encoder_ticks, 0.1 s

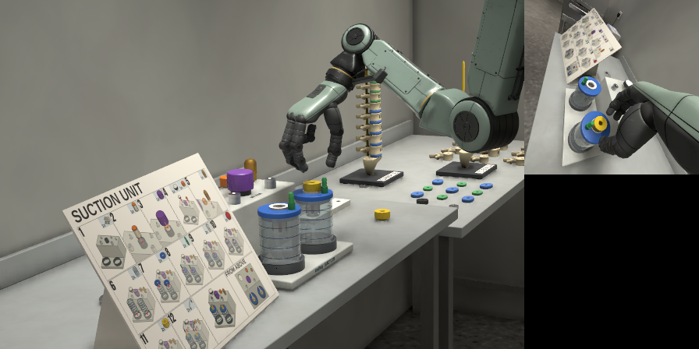R joints 32 8 111 37 -105 -60, 506 -117 201, 0 1 -100, 74 68 1, 47, tips 20 23 148, 31 89 150, 8 89 149, -13 48 78. Torso joints 779. Base. Camera -27 1564 568, 35 -91 -22, -93 -35 -4
2411,2142,3311,2473,856,1367,47,20,23,148,31,89,150,8,89,149,-13,48,78,779,0,0,2048

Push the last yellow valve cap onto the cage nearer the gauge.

2475,2163,3279,2488,834,1318,47,20,23,148,31,89,150,8,89,150,-13,49,80,779,0,0,2048
